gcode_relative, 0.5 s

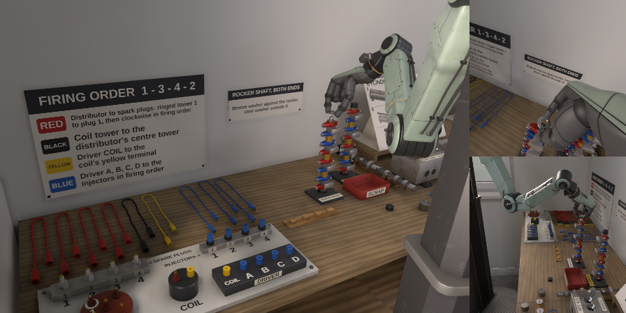R 648 30 1120, -14 31 -94, 91 41 0, 13, tips 20 33 149, 21 76 150, 8 54 76, -13 52 68. Base. Camera -559 438 1501, 91 -6 -41, -6 -100 2

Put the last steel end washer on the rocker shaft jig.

G91 G1 X0.8 Y-1.8 Z-12.3 A0.0 B0.0 C0.0 S0.0
